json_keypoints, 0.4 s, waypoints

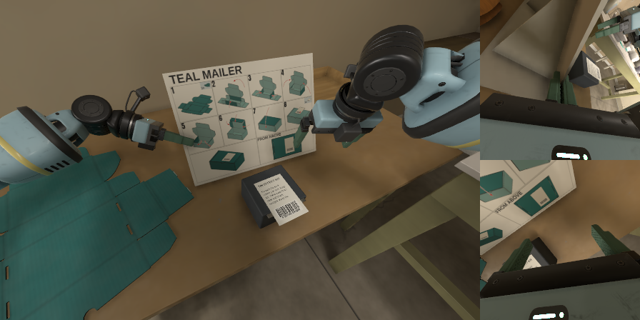R 546 -198 148, 31 0 -95, 1 -100 0, 110. L 582 138 118, 7 -90 -43, -81 -30 50, 3. Base. Head 0 48. Camera 225 0 438, 67 0 -74, 0 -100 0
{"right": {"points": [508.8, -198.1, 262.2, 545.6, -133.0, 148.1, 546.3, -263.0, 148.2]}, "left": {"points": [573.6, 246.5, 169.3, 572.8, 134.9, 123.6, 591.3, 141.8, 112.2]}, "base": [0.0, 0.0, 0.000], "head": [0.001, 0.836]}

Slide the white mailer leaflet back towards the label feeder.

{"right": {"points": [509.0, -198.0, 262.2, 545.6, -133.0, 147.9, 546.6, -263.0, 148.2]}, "left": {"points": [549.5, 214.2, 169.5, 554.3, 103.2, 123.0, 570.1, 110.0, 112.8]}, "base": [-0.3, 0.1, 0.000]}
